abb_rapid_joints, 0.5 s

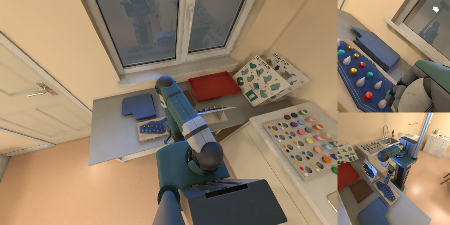R joints -18 75 141 -89 7, 370 120 59, 25 16 -96, 94 20 28, 0, tips 21 44 80, 17 47 124, 6 43 74. Torso joints 778. Base. Camera 6 160 934, 50 -9 -86, -19 -98 0
MoveAbsJ [-17.9,74.6,140.7,-88.8,7.1], vmax, fine, tool0;
g_MoveTo 0.0;
Set_thumb [20.9,44.4,80.5];
Set_index [17.2,47.4,124.4];
Set_middle [6.1,43.4,74.2];
Set_torso [778.2];
Set_base [0.0,0.0,0.0];

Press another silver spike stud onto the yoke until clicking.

MoveAbsJ [-16.3,72.6,142.1,-87.7,6.8], vmax, fine, tool0;
Set_thumb [21.7,44.8,80.4];
Set_index [17.3,48.3,124.3];
Set_middle [6.1,43.2,75.0];
